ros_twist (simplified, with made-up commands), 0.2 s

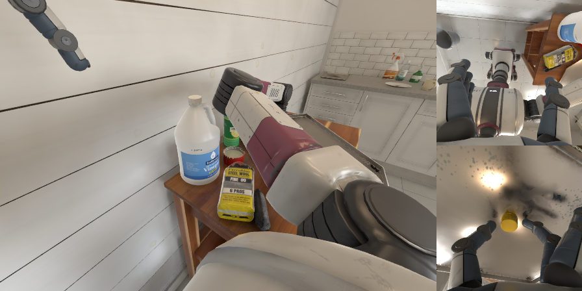R 350 -778 41, -4 -15 -99, 97 -25 0, 46, tips 0 -33 145, 23 103 129, 0 31 147, -23 103 129. L 384 -67 444, 0 0 -100, 0 -100 0, 126, tips 0 76 145, 23 -74 147, 0 -74 147, -23 -74 147. Camera 133 -70 465, 52 -66 -54, -79 -61 0

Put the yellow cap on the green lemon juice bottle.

right_twist: {linear: {x: 0.001, y: 0.002, z: -0.017}, angular: {x: 0.00, y: 0.00, z: 0.00}}
right_gripper: {position: 0.037}
right_thumb: {thumb_x: 0.000, thumb_y: 0.011, thumb_z: -0.005}
right_index: {index_x: 0.000, index_y: -0.004, index_z: 0.003}
right_middle: {middle_x: 0.000, middle_y: -0.017, middle_z: -0.005}
right_ring: {ring_x: 0.000, ring_y: -0.004, ring_z: 0.003}
left_twist: {linear: {x: 0.000, y: 0.000, z: 0.000}, angular: {x: 0.00, y: 0.00, z: 0.00}}
left_gripper: {position: 0.126}
left_thumb: {thumb_x: 0.000, thumb_y: 0.000, thumb_z: 0.000}
left_index: {index_x: 0.000, index_y: 0.000, index_z: 0.000}
left_middle: {middle_x: 0.000, middle_y: 0.000, middle_z: 0.000}
left_ring: {ring_x: 0.000, ring_y: 0.000, ring_z: 0.000}
